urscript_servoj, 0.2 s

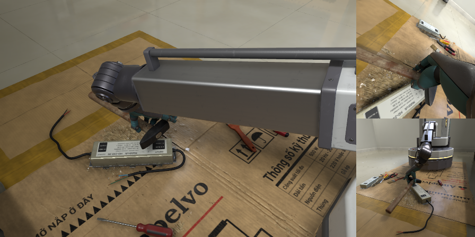R joints -14 74 287 -29 -80 121, 799 95 91, 15 14 -98, -12 -98 -16, 17, tips 10 39 123, 23 72 124, 2 69 126, -18 141 93, -39 121 81. Torso joints 10. Camera 325 434 655, 51 -53 -68, -72 -69 0
servoj([-0.2430, 1.2975, 0.287, -0.5052, -1.3977, 2.1073])
rq_move(208)
set_thumb([0.010, 0.039, 0.123])
set_index([0.023, 0.072, 0.124])
set_middle([0.002, 0.069, 0.126])
set_ring([-0.018, 0.141, 0.093])
set_little([-0.039, 0.121, 0.081])
set_torso([0.010])

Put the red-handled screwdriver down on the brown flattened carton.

servoj([-0.2561, 1.2999, 0.287, -0.4986, -1.3573, 2.0306])
rq_move(248)
set_thumb([0.016, 0.072, 0.106])
set_index([0.021, 0.058, 0.122])
set_middle([0.004, 0.055, 0.122])
